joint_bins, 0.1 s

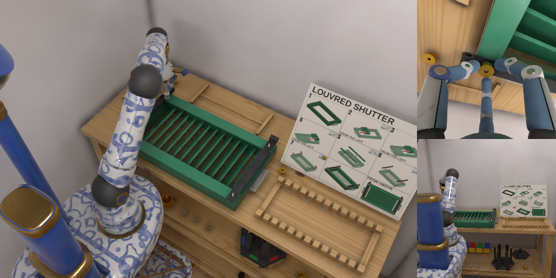R joints 9 34 41 87 -24 67 -133, 533 163 75, 0 0 -100, -98 19 0, 28, tips 0 -20 145, 20 11 146, -20 12 146. Torso joints 458. Base. Camera -328 -629 1220, 51 36 -78, 54 -84 -3

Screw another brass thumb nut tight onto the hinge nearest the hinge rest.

128 128 128 128 128 128 128 53 128 128 128 128 128 128 128 128 128 128 128 128 128
